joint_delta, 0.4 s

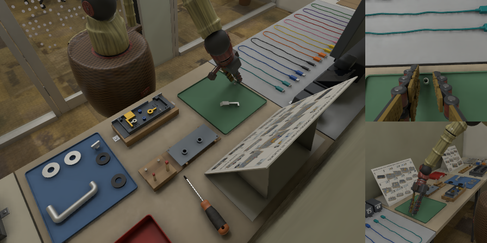R joints -7 0 64 80 58 39 -118, 559 213 863, 12 55 -83, 98 -21 0, 22. Torso joints 190. Base. Camera 826 -517 1479, -39 50 -77, 80 60 -1

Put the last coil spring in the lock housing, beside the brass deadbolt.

R499506512493513493484500 B500500500
